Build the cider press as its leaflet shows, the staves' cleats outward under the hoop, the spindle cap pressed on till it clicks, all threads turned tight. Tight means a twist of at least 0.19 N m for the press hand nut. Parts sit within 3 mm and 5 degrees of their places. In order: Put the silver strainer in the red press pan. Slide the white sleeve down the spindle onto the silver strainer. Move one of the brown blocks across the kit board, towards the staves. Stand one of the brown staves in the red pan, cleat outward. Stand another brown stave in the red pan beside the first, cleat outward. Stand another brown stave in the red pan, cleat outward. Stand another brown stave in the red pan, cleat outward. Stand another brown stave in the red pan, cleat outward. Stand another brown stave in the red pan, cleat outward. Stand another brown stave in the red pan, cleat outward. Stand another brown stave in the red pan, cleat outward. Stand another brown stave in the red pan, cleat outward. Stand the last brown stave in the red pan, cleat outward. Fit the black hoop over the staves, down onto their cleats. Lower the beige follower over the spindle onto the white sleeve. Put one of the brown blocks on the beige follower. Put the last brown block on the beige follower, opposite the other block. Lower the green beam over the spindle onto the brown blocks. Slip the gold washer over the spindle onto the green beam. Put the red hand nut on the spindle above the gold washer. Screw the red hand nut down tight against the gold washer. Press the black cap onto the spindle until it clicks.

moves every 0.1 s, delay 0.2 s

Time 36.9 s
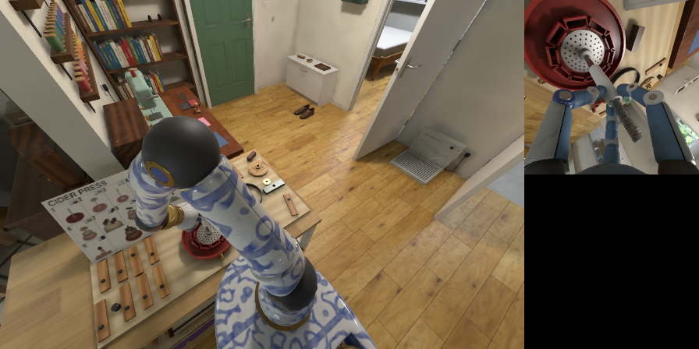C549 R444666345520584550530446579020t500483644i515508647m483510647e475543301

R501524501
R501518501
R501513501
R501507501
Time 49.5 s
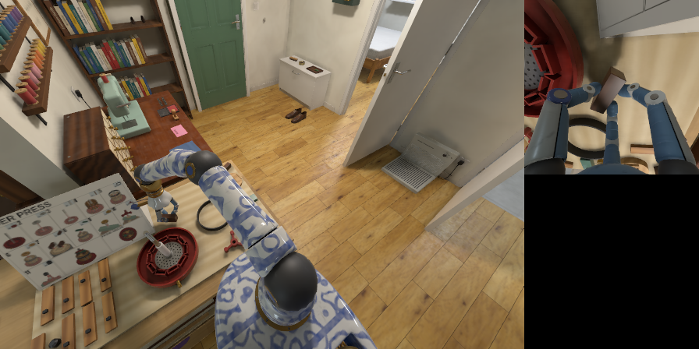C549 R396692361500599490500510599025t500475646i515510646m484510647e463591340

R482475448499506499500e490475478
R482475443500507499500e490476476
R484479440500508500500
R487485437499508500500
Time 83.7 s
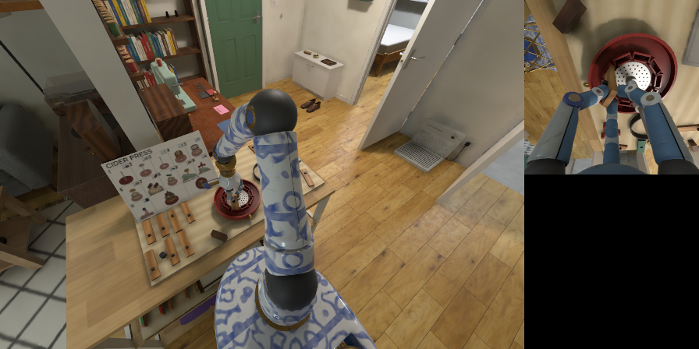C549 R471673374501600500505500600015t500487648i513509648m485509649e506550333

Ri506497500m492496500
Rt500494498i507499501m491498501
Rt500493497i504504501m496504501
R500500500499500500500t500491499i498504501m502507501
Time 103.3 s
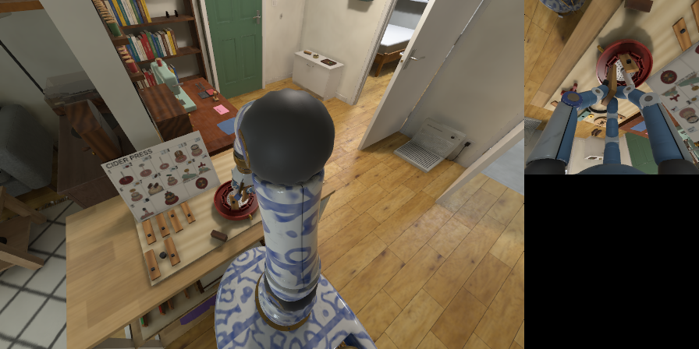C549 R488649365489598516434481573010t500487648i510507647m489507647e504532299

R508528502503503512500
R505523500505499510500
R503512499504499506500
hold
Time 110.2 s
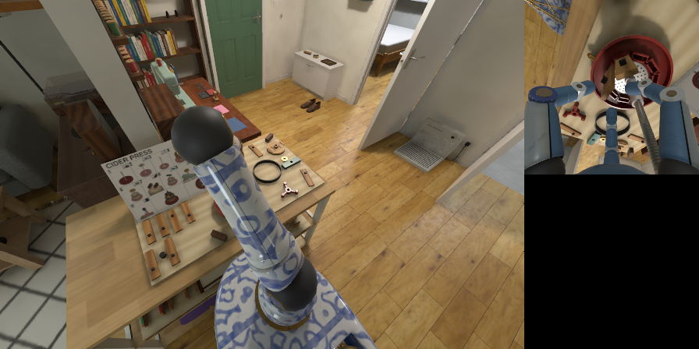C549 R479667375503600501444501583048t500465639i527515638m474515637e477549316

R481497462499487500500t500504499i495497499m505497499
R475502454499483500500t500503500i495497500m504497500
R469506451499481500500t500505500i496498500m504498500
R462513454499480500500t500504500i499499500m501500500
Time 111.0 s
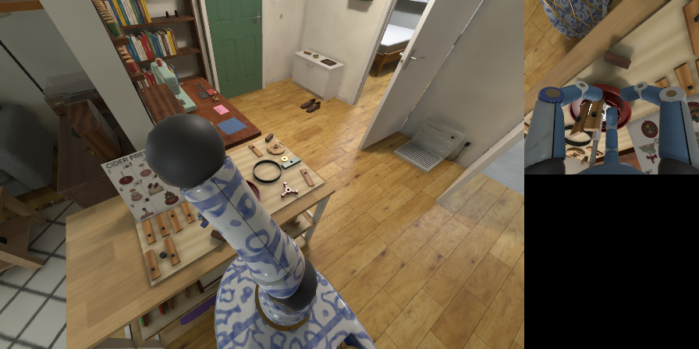C549 R456670345502600502414501551027t500478632i518511632m482511632e477542300

R451530475499481501500t500501500i499499500m501499500e470524500
R451529475499481501500i502502502m498502502e471525499
R451530475499481502500e471527498
R452529476499481502500t500499501i503502501
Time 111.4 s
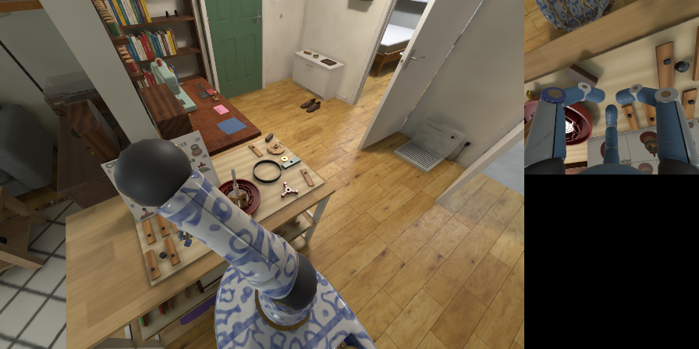C549 R433684333502600501402502521021t500480632i515509631m485509631e460553298

R457526479499483502500
R466520484500487502500m499500500
R478513489500491501500
R489506495
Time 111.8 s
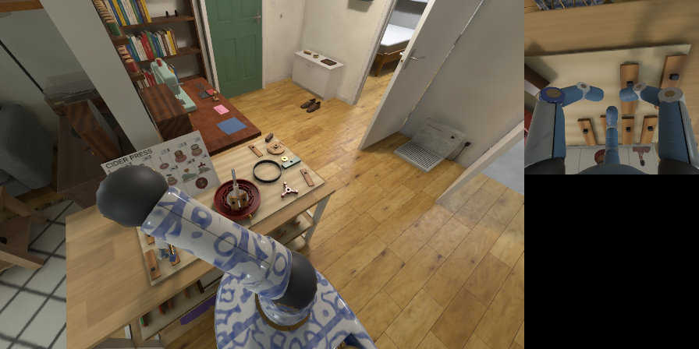C549 R416695324501600500400501497026t500479633i518511633m482511633e450564296

R496502499500499501500
hold
hold
hold
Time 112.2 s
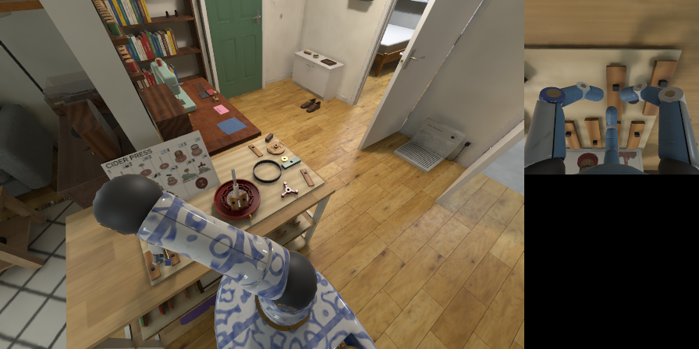C549 R413697322500600500400501493026t500479633i518511633m482510633e448566295

hold
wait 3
R498506500
R497512499
R496516498
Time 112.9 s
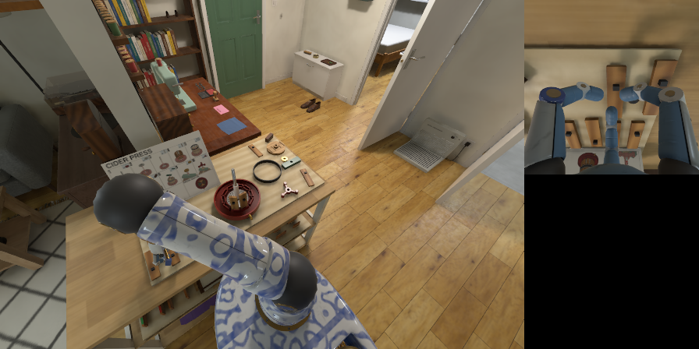C549 R412697323500600500400500493026t500479633i518511633m482510633e448567296

R496516498
R497514499499501501500
R499512500
R500506500500500500500
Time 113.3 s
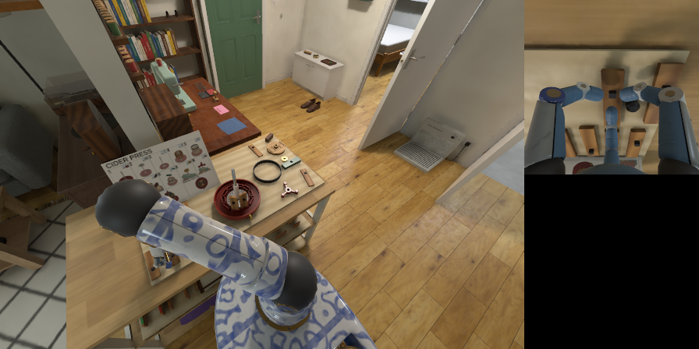C549 R411703322500600500400500493026t500479633i518511633m482510633e446571297

hold
hold
hold
R500501501
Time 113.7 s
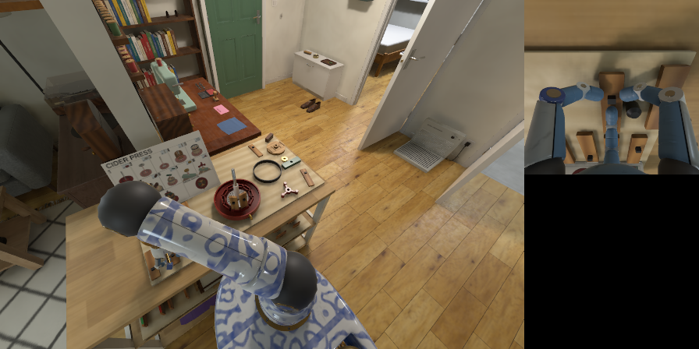C549 R411706322500600500400500494026t500479633i518511633m482510633e445573298

hold
R500501500
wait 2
Rt500505500i496498500m504498500
hold
Rt500505500i496497500m504498500
Rt500504500i496497500m504498500
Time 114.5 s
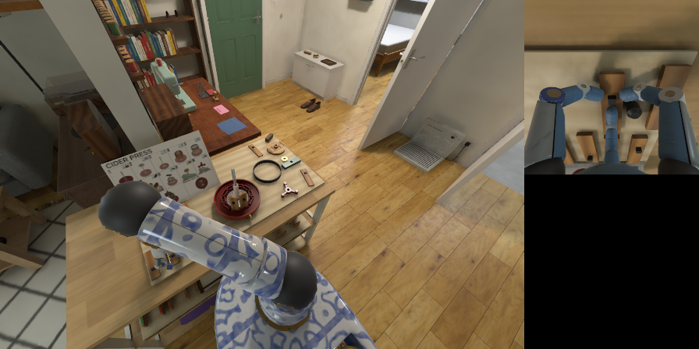C549 R411706322500600500400500494022t500481632i517510633m484510632e444574298

Rt500504500i496497500m504498500
Ri496498500m504497500
Rt500499500i500501500m504497500
Rt500498500i501500500m504497500
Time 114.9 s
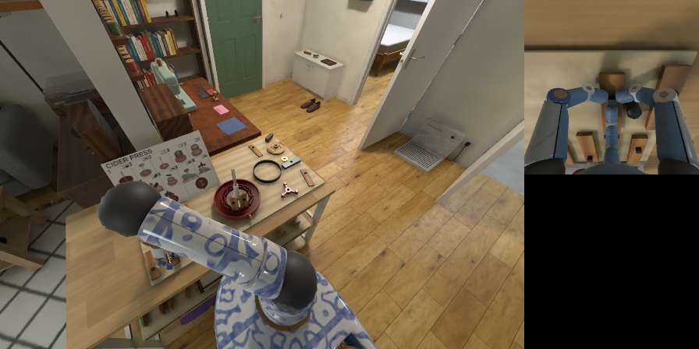C549 R411706322500600500400500494012t500486633i513507633m488507632e444573298

Rt500502499i497498498m502499498
Rt500506497i492496495m505497495
Rt500509495i488494492m509495492
Rt500505497i492495495m506496495
R500494500
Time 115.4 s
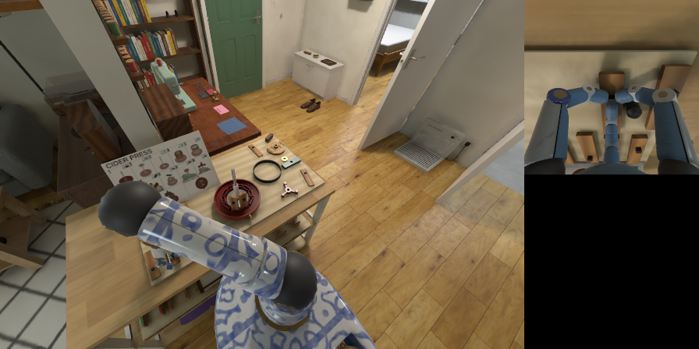C549 R411706322500600500400500494009t500487632i512507632m491505632e444574298

R501483500
R504476502499503501500t500505497m506497496
R510476505498506501500
R521479510495512501500
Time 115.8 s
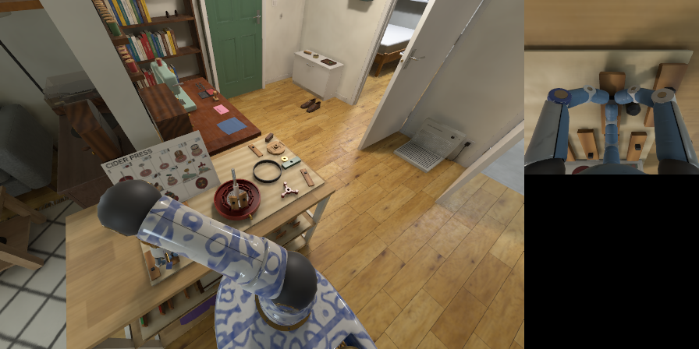C549 R411702322500600500400500494009t500487632i511507632m491505632e447569297

R533481516491520501500
R543481520488526501500m507497496e530479531
R548479522487529501500t500506496i491494494m508496495
R550482523486530499500t500507496i490493493m509496494
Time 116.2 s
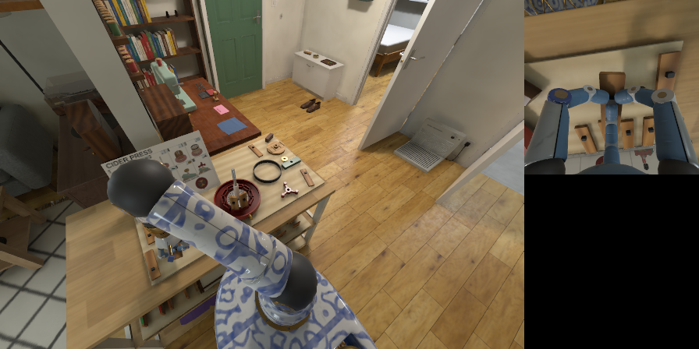C549 R419694326497600493401498512009t500487632i511507632m491505632e454562303

R551489524484530498500t500507495
R548498523485528497500
R543508520486525496500i489493492
R534515516489519496500t500506496i491494493m507496495
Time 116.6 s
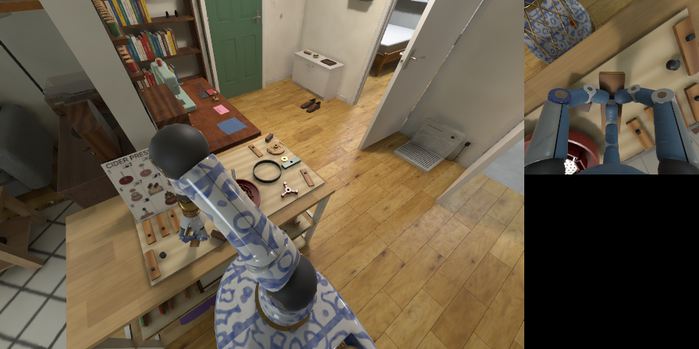C549 R442687335490596474418507557008t500487632i511507632m491505632e471556320

R522518513493512497500t500505497i492495495m505497496
R513519510496506499500
R507519508
R503514506
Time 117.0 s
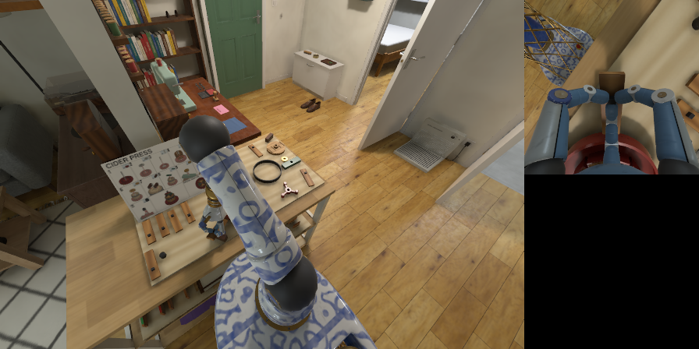C549 R454693341486592464434519573008t500487632i511507632m491505632e474563331

R501506503e495506501
Re496502498
hold
hold
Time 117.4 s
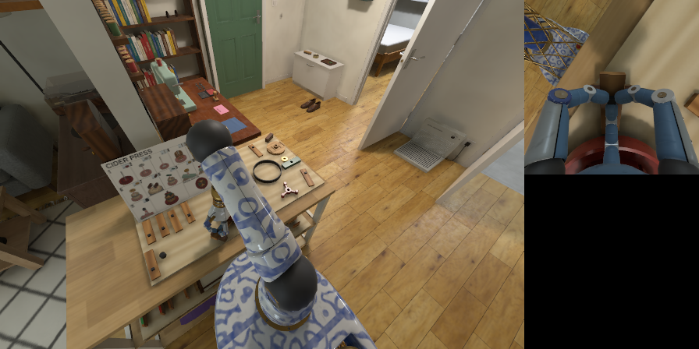C549 R456698343486592463435520573008t500487632i511507632m491505632e472566333

Rt500503498i496497497m503499498
Rt500501500i499500500m501500500
Rt500499500i501500500m499500500
Rt500498500i501501500m499501500
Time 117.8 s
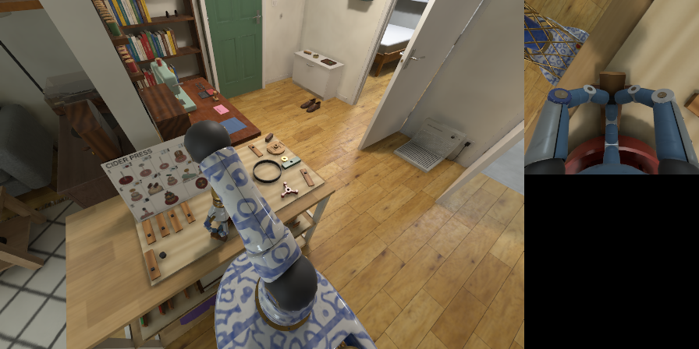C549 R456698343486592463435519573009t500487632i511507632m490505632e473566333

Rt500497499i502501499m498501499
Rt500497499i502501499m498501499
Rt500492500i507504500m492505500
Rt500491501i508504501m490506501
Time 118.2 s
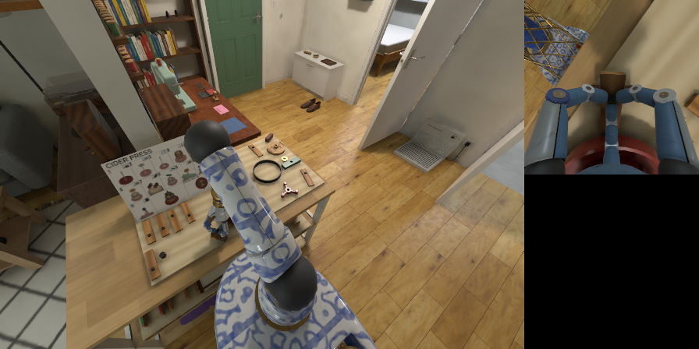C549 R456698343486592463435519573013t500485632i513509633m489506632e473566333

hold
hold
Ri501500500
hold
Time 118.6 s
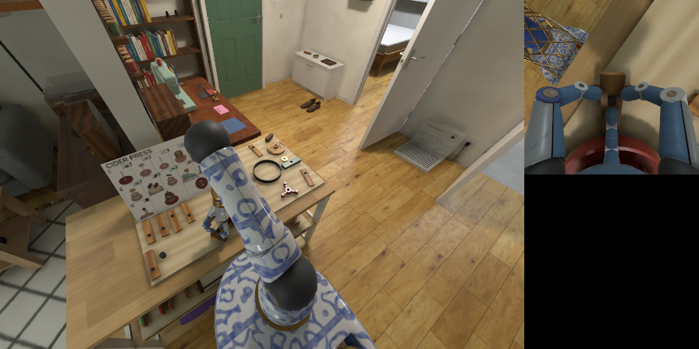C549 R456698343486592463435519573032t500475633i521513633m480512632e473566333

hold
hold
hold
hold
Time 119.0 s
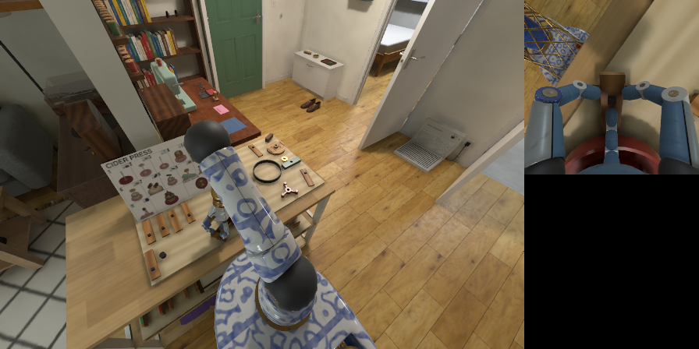C549 R456698343486592463435519573034t500475633i521512633m479512633e473566333

R500495502
R502487505
R502483506503497500500
R501486503506494500500
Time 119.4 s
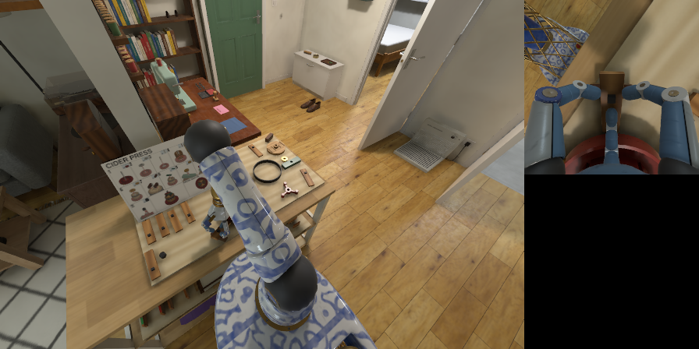C549 R456695344486592463435519573034t500475633i521512633m479512633e473565332

R499491498510488500500
R498494495515482500500
R497494492518478499500
R496493491520475497500
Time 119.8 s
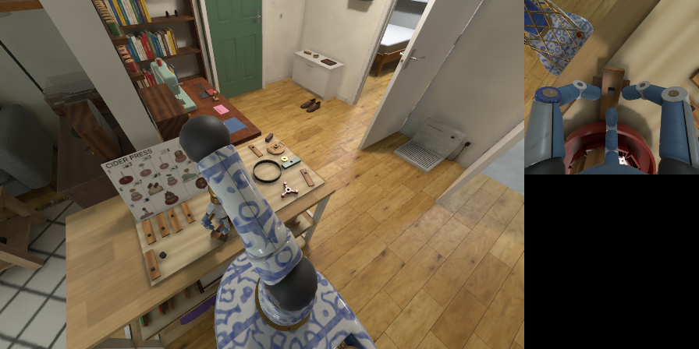C549 R456691345490595472426511566034t500475633i521512633m478512633e474560328

R496493491520474495500
R496494490520473494500
R497495490519473492500
R497497491518473490500
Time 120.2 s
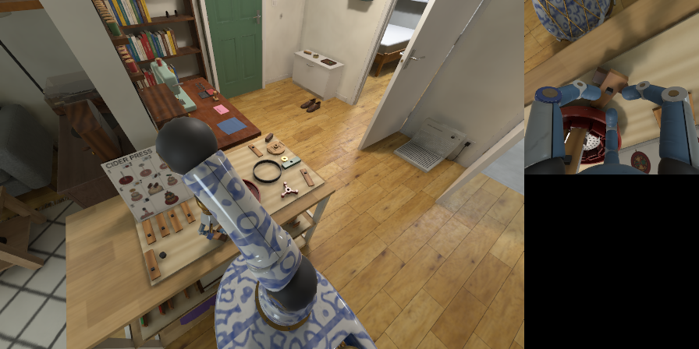C549 R455688342500600501405500532034t500475633i521512633m478512633e469551311

R496498491518474487500
R496500491517475486500
R497501490517475484500
R497502491516475482500
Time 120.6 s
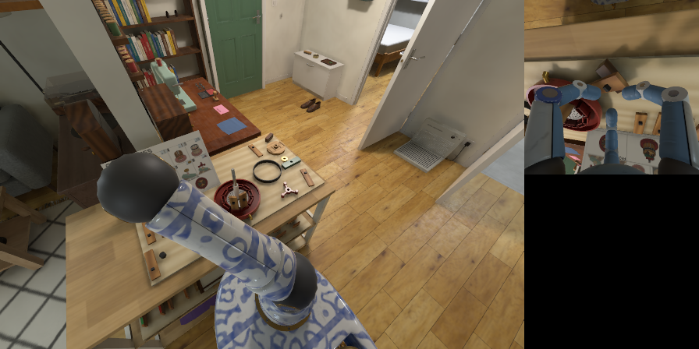C549 R454687339511595528401513495034t500475633i521512633m478512633e457554287

R497503491516476481500
R497505492516477479500
R497506493515478478500
R498507492514480476500e500561432
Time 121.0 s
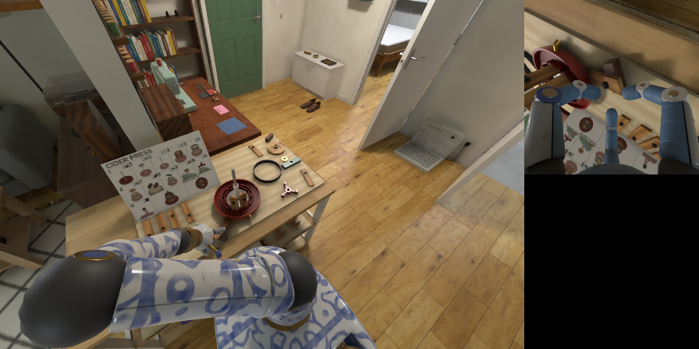C549 R453688336519585550412537470034t500475633i521512633m478513633e449565263

R498508492514481475500
R498508492513482474500
R498508493512484474500
R498508494510486474500
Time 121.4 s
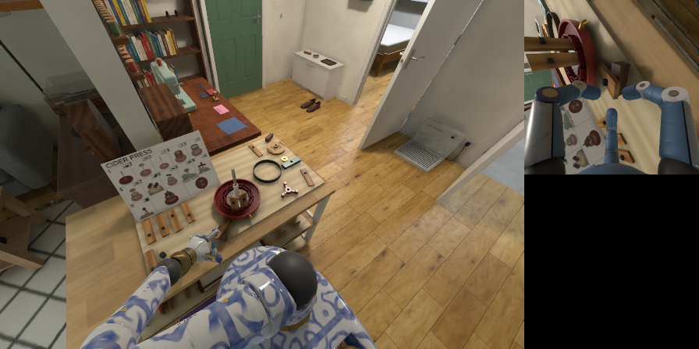C548 R452690333528561574448574458034t500475633i521512633m478513633e449595231

R499507494509489477500
R499505496507493483500
R500503498504496489500
hold
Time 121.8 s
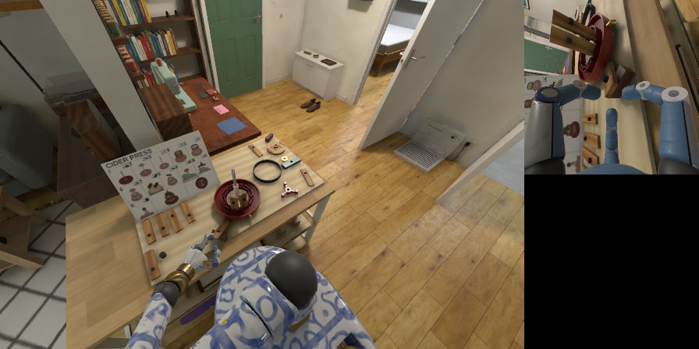C549 R451692331532543585480590462034t500475633i521512633m478513633e453608223

hold
hold
Re494490507
R500500500e486478518
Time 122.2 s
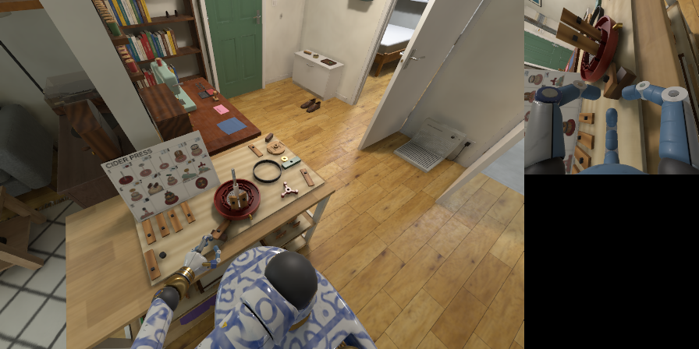C549 R451693331533539586487592464034t500475633i521512633m478513633e454613222

Re482474526
Re482472529
Re482474534
Re483475537
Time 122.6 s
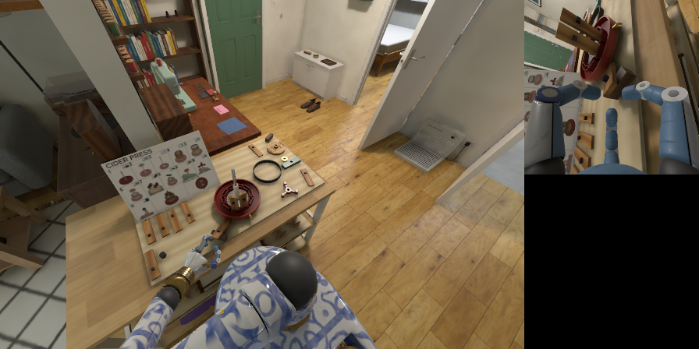C549 R451693331533539586487592464034t500475633i521512633m478513633e449606228

R499500500e484477541
Re485478546
Re486481551
R500499501500500501500e490486546
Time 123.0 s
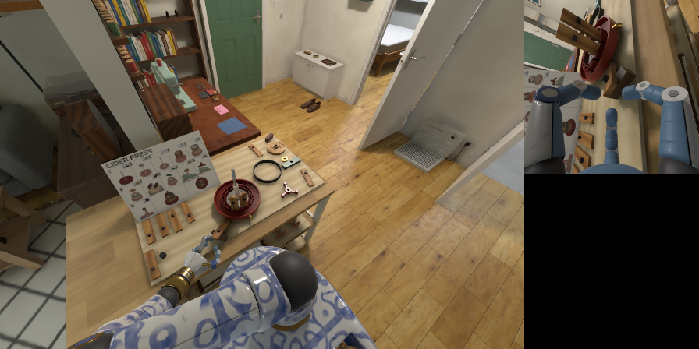C549 R451693331533539586487592464034t500475633i521512633m478513633e440593249

Re495493527
R500500501
R500500500
hold
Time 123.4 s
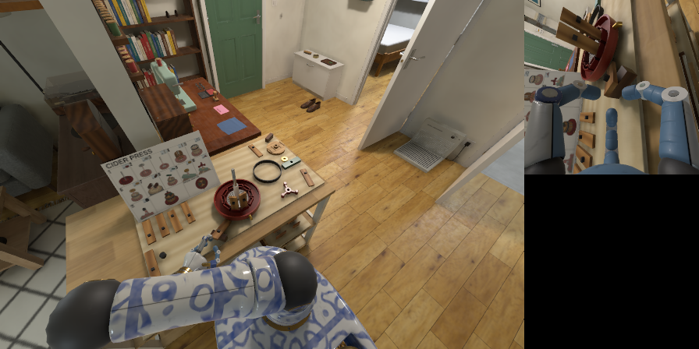C549 R451693331532539586486592464034t500475633i521512633m478513633e438589261

Rt500503500i497498501m503498501
Rt500507501
Ri497498501m503498501
Rt500507500i497498501m503498501
Ri497498501m503498501
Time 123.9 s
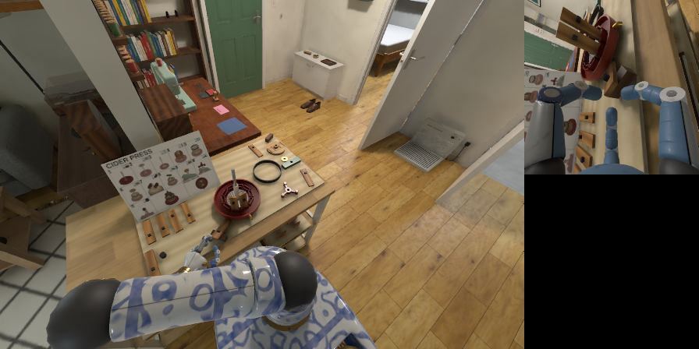C549 R451693331532539586486592464027t500479633i519511634m481511634e437589261

Ri497498501m503498501
Rt500501501i496498501m504498501
Rt500500501
Ri498499501m502499501
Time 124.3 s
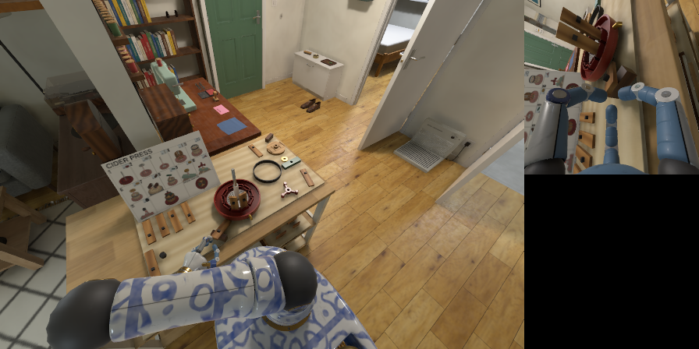C549 R451693331532539586486592464019t500485633i516509635m484509635e437589261

Rt500499501i500500502m501500502
Rm500500502
Ri501501502m499500502
Rt500500501i502501502m498501502
Rt500499502i503502503m497502503
R501501503500501500500i503502504m497502504
R502504507501502499500i503502503m497502503
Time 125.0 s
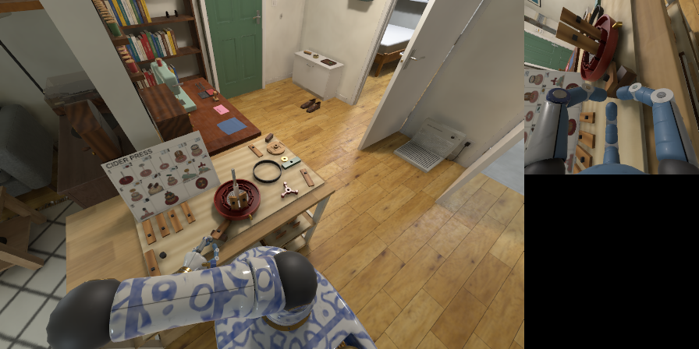C549 R451693331532539586486592464018t500484635i515509639m485509639e437589261

R504505511t500500501i503502503m497502503
R505505512i503502503m497502503
R504504509t500499501i503502503m497502503
R502502504t500496504i503502503m497502503
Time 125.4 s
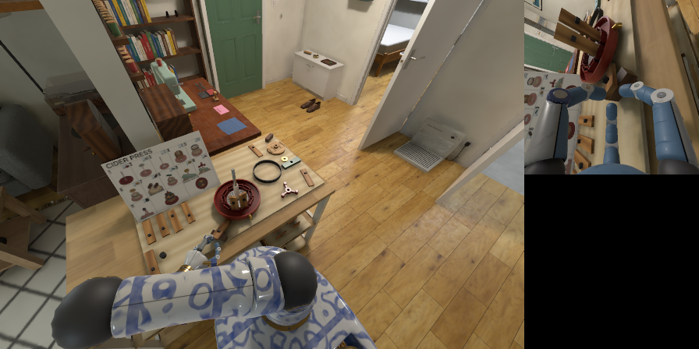C549 R452695334534538586486593465025t500483637i519511643m481511643e436592263

Rt500493507i502501502
hold
Rt500496505i497498500m503498501
Rt500507502i495496501m506497501
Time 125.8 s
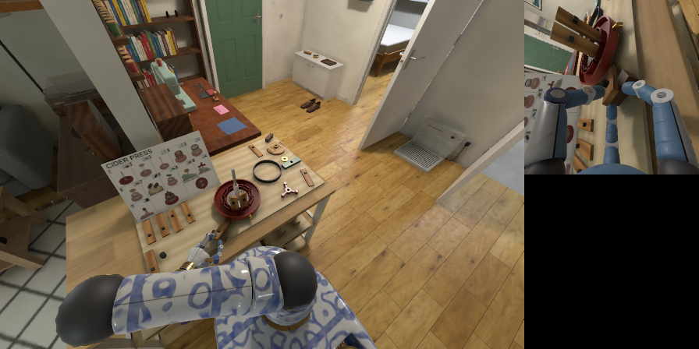C549 R453695336534538586486593465033t500479642i523513646m478513646e436593263

Rt500507502i494497501m506497501
Rt500508501i494496500m506496500
Rt500507500i493496499m507496499
hold
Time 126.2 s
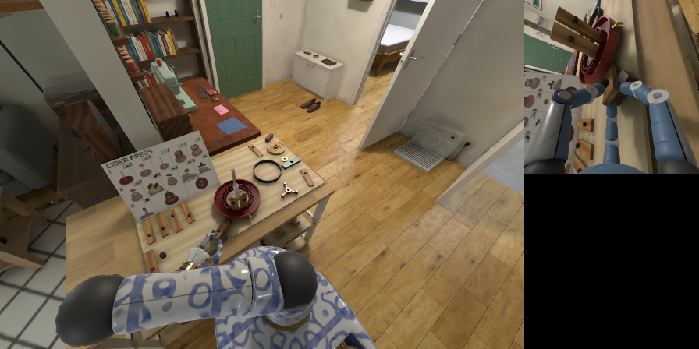C549 R453695336534538586486593465024t500482647i518511648m482511647e436593263

Rt500505499i495497499m505497499
Rt500507499i494496499m505495499
Rt500509498i493494498m506493498
Rt500510496i493493497m506492497
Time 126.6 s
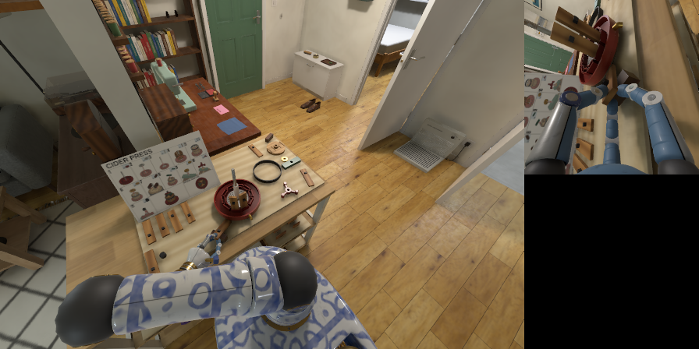C549 R453695336534538586486593465014t500486648i513509647m487509647e436593263

Rt500511494i494491496m505491496
Rt500512492i496491495m504490495
Rt500512492i499491496m502490496
hold
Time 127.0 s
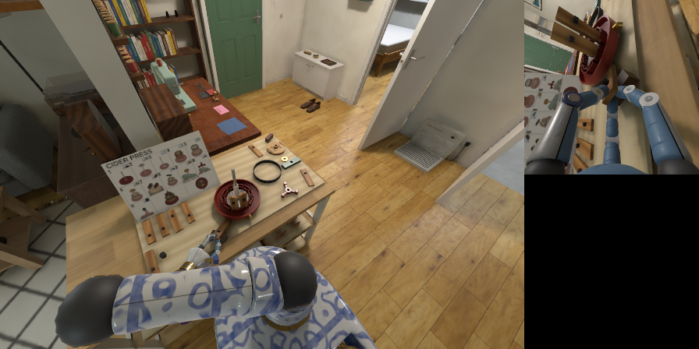C549 R453695336534538586486593465011t500487648i510508647m489508647e436593263

R499494496
R496485491
R496472489
R497458491499501502500
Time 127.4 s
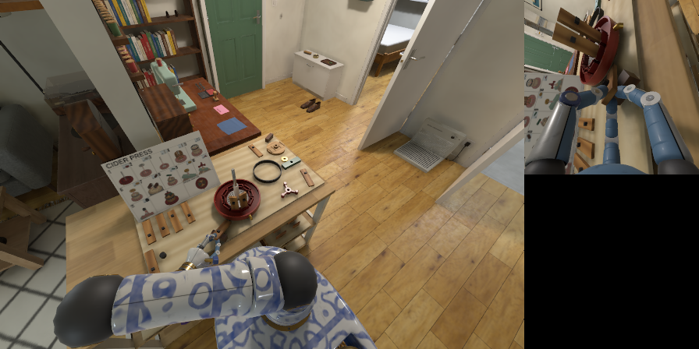C549 R452693334534538586486593465011t500486647i511507646m488507647e437590263

R501448498498503508500
R505443505496505515500
R510438511493508521500
R514436515491511525500
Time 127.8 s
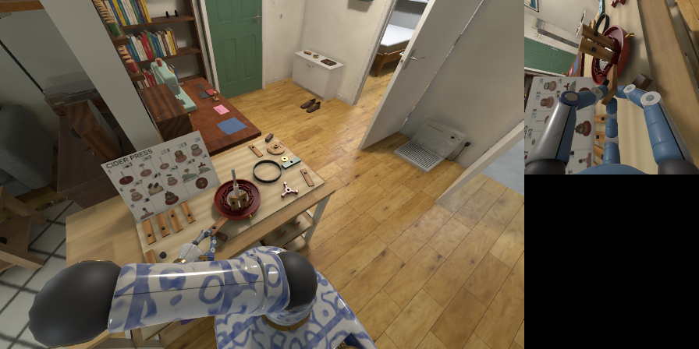C549 R452673333532545583474589462011t500486647i511507646m488507647e448566265

R518438519490514527500
R521440523489516528500
R526449529489517527500
R532458535488518526500
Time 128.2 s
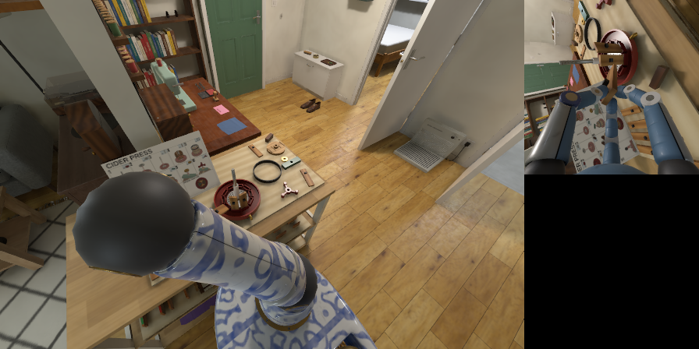C549 R459648339524569569436564458011t500486647i511507646m488507647e483536278

R537471540487519525500
R542481545486520523500
R546490548485521521500
R547496548485521519500
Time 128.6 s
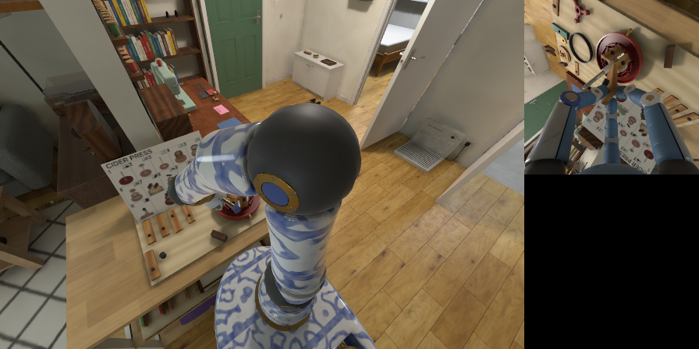C549 R474636355511587548408527471011t500486647i511507646m488507647e515529284

R546499546485520516500
R543500544486519514500
R533507537486517513500e450513536
R523518528486516512500
